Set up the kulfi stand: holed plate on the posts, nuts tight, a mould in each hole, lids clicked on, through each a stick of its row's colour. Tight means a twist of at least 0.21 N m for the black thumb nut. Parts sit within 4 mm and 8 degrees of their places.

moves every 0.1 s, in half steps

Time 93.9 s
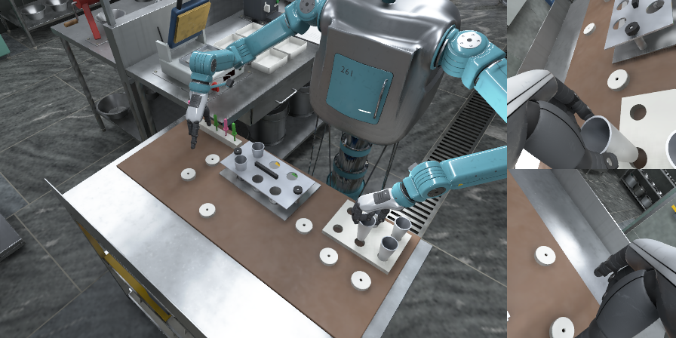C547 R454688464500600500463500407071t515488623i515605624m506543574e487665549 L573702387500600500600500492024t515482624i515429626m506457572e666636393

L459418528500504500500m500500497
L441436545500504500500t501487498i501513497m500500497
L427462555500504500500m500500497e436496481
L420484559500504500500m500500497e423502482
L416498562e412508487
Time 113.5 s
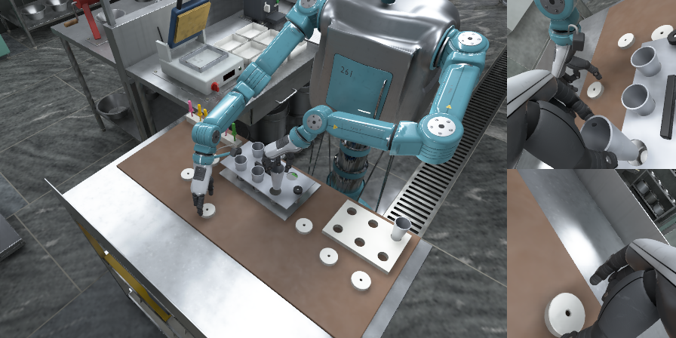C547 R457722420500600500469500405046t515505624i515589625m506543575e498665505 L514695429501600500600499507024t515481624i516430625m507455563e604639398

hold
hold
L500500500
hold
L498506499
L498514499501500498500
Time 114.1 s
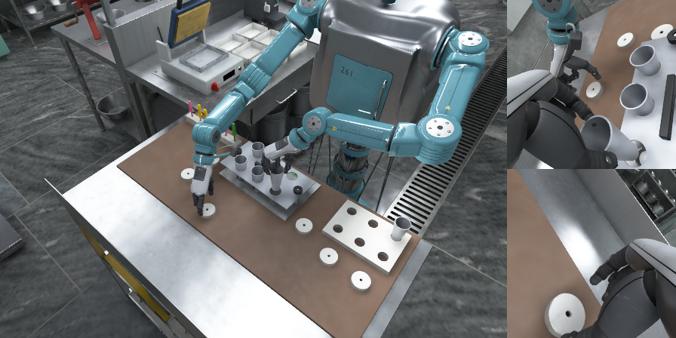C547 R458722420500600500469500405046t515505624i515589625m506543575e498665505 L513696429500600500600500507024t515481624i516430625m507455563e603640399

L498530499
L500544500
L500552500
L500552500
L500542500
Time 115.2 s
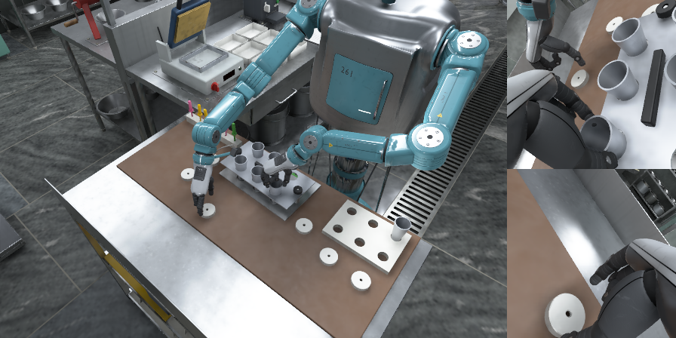C547 R458722420500600500469500405046t515505624i515589625m506543575e498665505 L513712429501600500600499507024t515481624i515430625m507455563e603649402

Lt500501500i500499500e497490498
Lt500501500i501499500
L500500500t500502500i500498500
L500494500t500502500i500498500
L504472498500502500500t500505500i500493500m500500502
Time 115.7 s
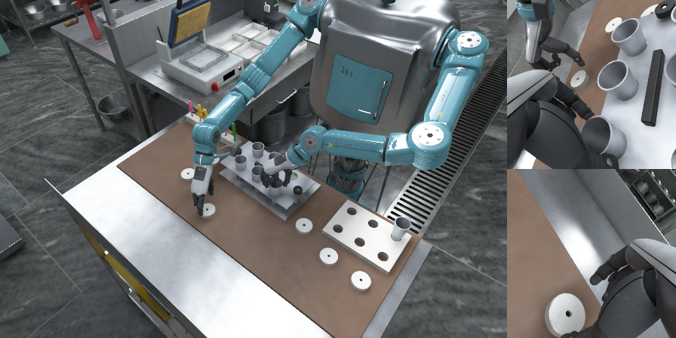C547 R458722420500600500469500405046t515505624i515589625m506543575e498665505 L513711429501600500600499506028t515484625i515427625m507455563e603647402

L511450495t500509500i500489500m500501506
L534436484500502500500t500506500i500490500m500502507
L561440473500504500500m500501507
L583464462500504500500m500500505
L595490458500504500500
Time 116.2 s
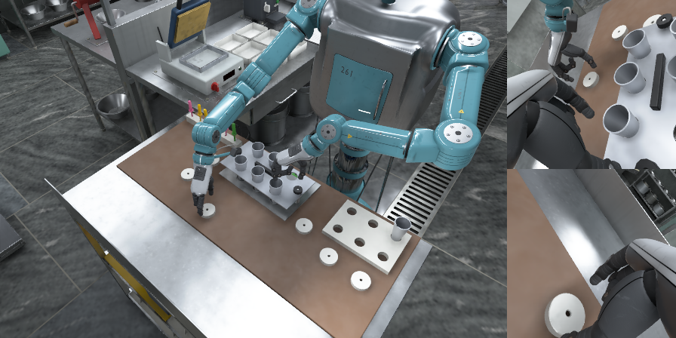C547 R458722420500600500469500405046t515505624i515589625m506543575e498665505 L525698423500600500600500503040t515491625i515416625m507457572e615640394

L601504457500504500500e604488471
L601510457501504498500e607484477
L601510457501504498500m500500501
L601510457
L599510456500504500500
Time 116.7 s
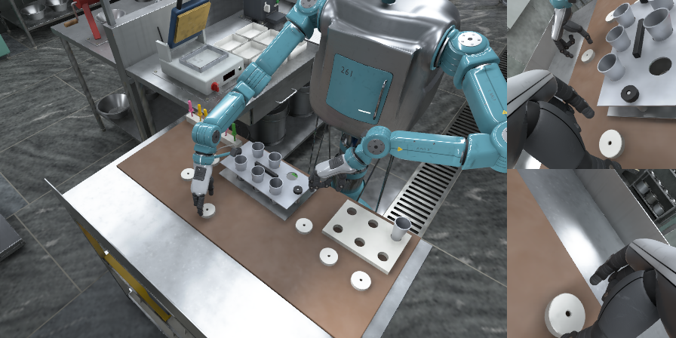C547 R458722420500600500469500405046t515505624i515589625m506543575e498665505 L552700412500600500600500500040t515491625i515415625m507457574e644637389

L599510456
L601510457501504498500
L600510458
L598508457500502500500
L598510457500504500500
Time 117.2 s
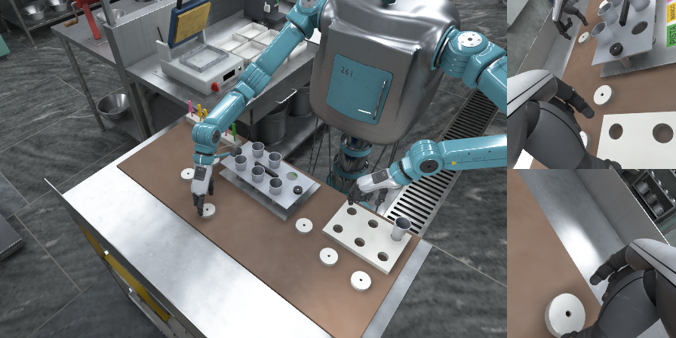C547 R458722420500600500469500405046t515505624i515589625m506543575e498665505 L578702400500600500600500497040t515491625i515415625m507457574e671632395

L599510456
L597508456500504500500
L581506465
L561506473
L532504485
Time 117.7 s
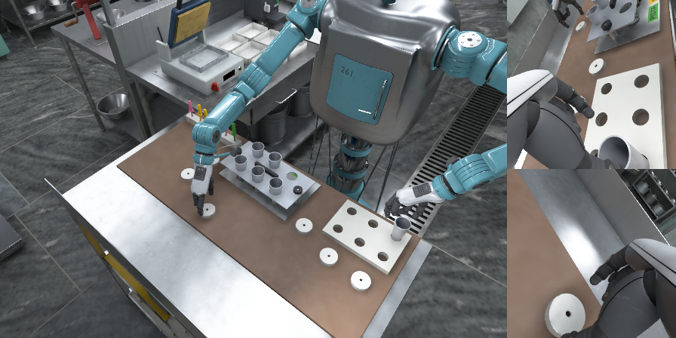C547 R458722420500600500469500405046t515505624i515589625m506543575e498665505 L601704391499600500600501494040t515491625i515415625m507457574e688628405

hold
hold
hold
L500516500t501496500i500505500
L501530498498502499500
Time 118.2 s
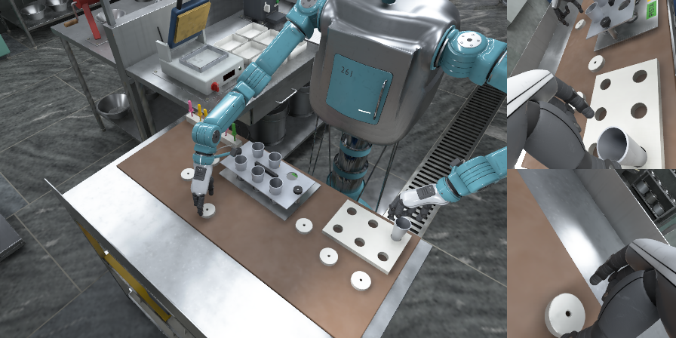C547 R458722420500600500469500405046t515505624i515589625m506543575e498665505 L602705390500600500600500494039t515491625i515416626m507457574e689628405

L501538498t500496500i500505500
L501536498t500497500i500505500
L500528500t500497500i500505500
L500518500t500497500i500505500
Lt500496500i500505500
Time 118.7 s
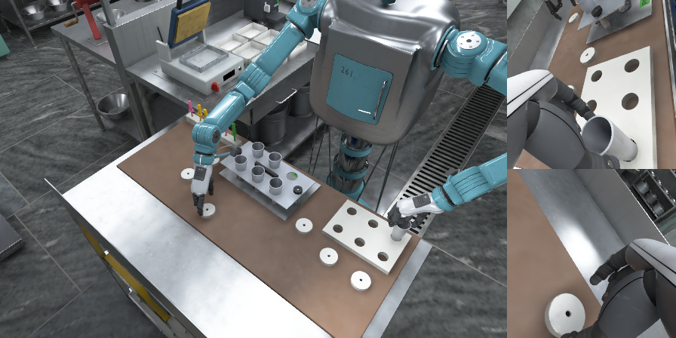C547 R458722420500600500469500405046t515505624i515589625m506543575e498665505 L603713390500600499600500494029t515485625i515425626m507457574e686630404

Lt500496500i500505500
Lt500496500i500505500
L500496500t500498500i500502500
L500476500t500494499i500506499m500500498
L494452506t501489498i501511497m500500497
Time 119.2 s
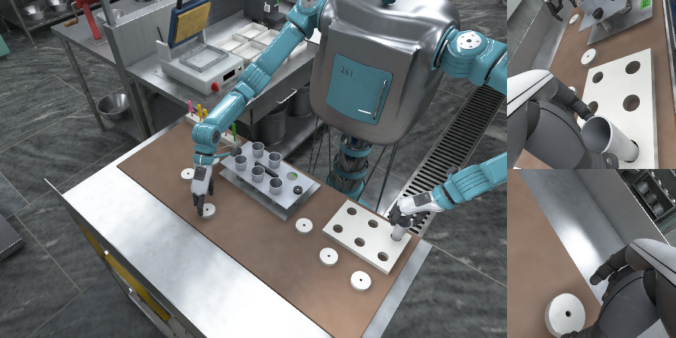C547 R458722420500600500469500405046t515505624i515589625m506543575e498665505 L602710390500600499600500493025t515483625i515428626m507457573e687630404

L471442522t500488498i501512497m500500497
L447448539t501487498i502513497m500500497
L427464552m500500497e458502469
L418480558m500500497e440506460
L415488563m500500497
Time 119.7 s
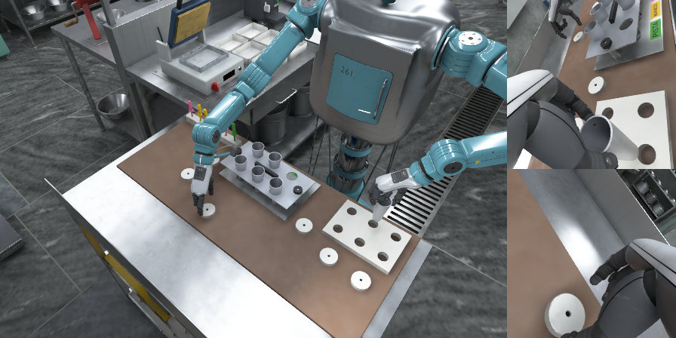C547 R458722420500600500469500405046t515505624i515589625m506543575e498665505 L586700402500600499600499493024t515482624i516429625m507457568e680629399

L416490564
L415490563t501487498m500500497
L415488563
L415488563502500501500m500500497
L416488564e394518482
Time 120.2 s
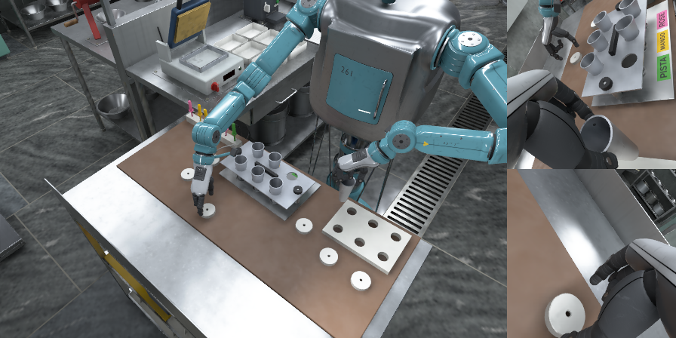C547 R458722420500600500469500405046t515505624i515589625m506543575e498665505 L563697419500600500600500493024t515482624i516429625m507457564e656635390

L416490564e390516489
L416490562m500499499e387516499
L416488562e389516508
L416488564e391512516
L416488562
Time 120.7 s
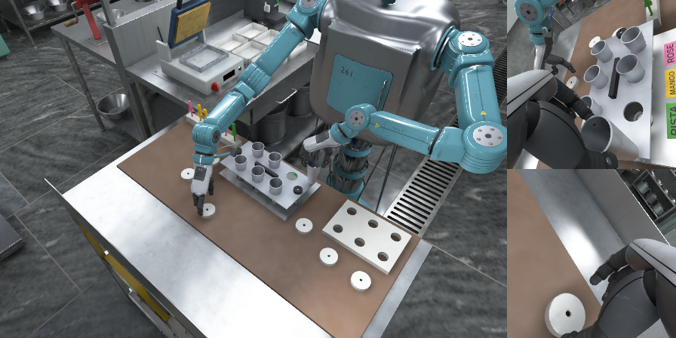C547 R458722420500600500469500405046t515505624i515589625m506543575e498665505 L540695436501600500600499493024t515482624i516429625m507456563e626639390

L420490559
L437504547
L460514531
L481512514
L495506504
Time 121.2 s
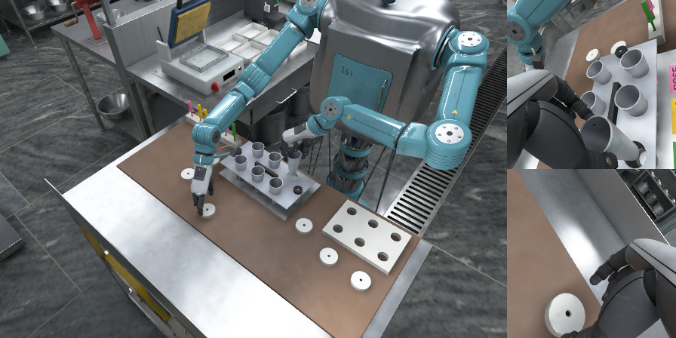C547 R458722420500600500469500405046t515505624i515589625m506543575e498665505 L528696445500600500600500493024t515482624i516429625m507456563e609642397

hold
hold
L500506500
L498514499499500497500
L500528500
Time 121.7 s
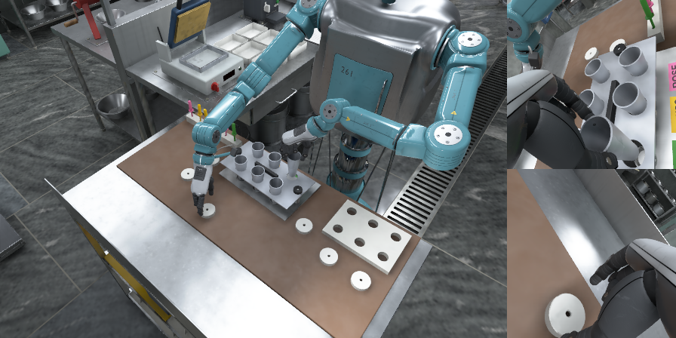C547 R458722420500600500469500405046t515505624i515589625m506543575e498665505 L528698444501600500600499493024t515482624i516429625m507456563e609643397

L501542498
L501552498t502487498m500499500
L500552500e502522508
L500542500
L500530500
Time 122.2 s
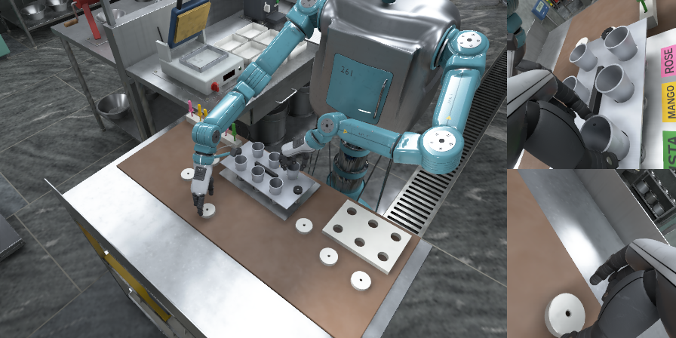C547 R458722420500600500469500405046t515505624i515589625m506543575e498665505 L528710444501600500600499493025t515482624i516429625m507455563e609649399

L502518501
hold
hold
R500514500t500504500i500498500 L500500500500502500500t501490499i500509499
R500530500t500506500i500495500 Lt500497500i500503500
